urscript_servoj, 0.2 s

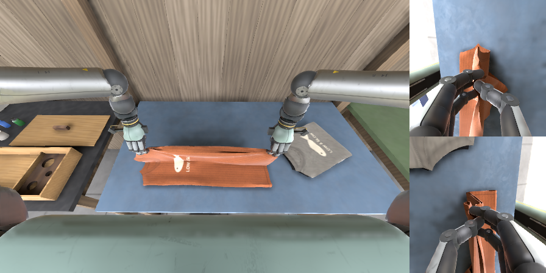R joints 108 51 -124 110 -76 15 -35, 429 -312 991, -23 -1 -97, -97 2 23, 0, tips 0 3 140, 23 -5 141, 0 14 149, -23 -1 143. L joints 107 48 -122 109 -76 16 -32, 437 285 993, -23 1 -97, 97 0 -23, 0, tips 0 2 141, 23 2 142, 0 -16 147, -23 -5 144. Torso joints 826. Base. Head 0 55. Camera 128 0 1541, 57 0 -82, 0 -100 0
servoj([1.8926, 0.8947, -2.1624, 1.9120, -1.3291, 0.2617, -0.6073]) # right
rq_move(255) # right
set_thumb([0.000, 0.003, 0.140]) # right
set_index([0.023, -0.005, 0.141]) # right
set_middle([0.000, 0.014, 0.149]) # right
set_ring([-0.023, -0.001, 0.143]) # right
servoj([1.8726, 0.8295, -2.1323, 1.9003, -1.3187, 0.2769, -0.5604]) # left
rq_move(255) # left
set_thumb([0.000, 0.002, 0.141]) # left
set_index([0.023, 0.002, 0.142]) # left
set_middle([0.000, -0.016, 0.147]) # left
set_ring([-0.023, -0.005, 0.144]) # left
set_torso([0.826])
set_base([0.000, 0.000, 0.0000])
set_head([0.0011, 0.9615])

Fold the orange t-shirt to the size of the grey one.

servoj([1.9498, 0.9183, -2.1813, 1.9826, -1.3534, 0.3010, -0.5748]) # right
set_thumb([0.000, 0.015, 0.131]) # right
set_index([0.023, -0.004, 0.141]) # right
set_middle([0.000, -0.007, 0.139]) # right
set_ring([-0.023, -0.005, 0.141]) # right
servoj([1.9434, 0.8448, -2.1755, 1.9730, -1.3188, 0.3234, -0.5223]) # left
set_thumb([0.000, -0.012, 0.132]) # left
set_index([0.023, 0.002, 0.141]) # left
set_middle([0.000, 0.002, 0.141]) # left
set_ring([-0.023, 0.002, 0.141]) # left
set_base([0.000, 0.000, -0.0005])
set_head([-0.0014, 0.9610])
